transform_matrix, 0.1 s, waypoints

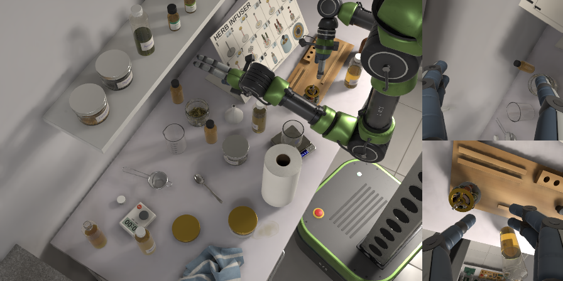R 407 -34 122, -2 1 -100, 62 -78 -3, 49, tips 0 -35 146, 12 33 147, -12 30 147. L 550 334 305, 92 14 -36, -27 -43 -86, 126, tips 0 75 145, 12 -74 147, -12 -74 147. Base. Camera -200 951 1588, 39 -30 -87, -68 -74 -5
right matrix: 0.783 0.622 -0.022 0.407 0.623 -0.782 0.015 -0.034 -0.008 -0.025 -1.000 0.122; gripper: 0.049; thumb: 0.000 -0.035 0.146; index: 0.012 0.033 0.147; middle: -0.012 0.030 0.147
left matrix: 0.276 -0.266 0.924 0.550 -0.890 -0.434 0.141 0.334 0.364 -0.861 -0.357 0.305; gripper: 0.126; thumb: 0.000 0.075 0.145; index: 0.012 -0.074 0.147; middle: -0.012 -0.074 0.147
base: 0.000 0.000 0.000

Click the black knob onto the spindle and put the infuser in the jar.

right matrix: 0.759 0.651 -0.020 0.415 0.651 -0.759 0.015 -0.053 -0.005 -0.025 -1.000 0.116; gripper: 0.034; thumb: 0.000 -0.026 0.146; index: 0.012 0.024 0.147; middle: -0.012 0.022 0.147
left matrix: 0.271 -0.274 0.923 0.550 -0.890 -0.436 0.133 0.335 0.366 -0.857 -0.362 0.305
base: 0.000 -0.001 0.000
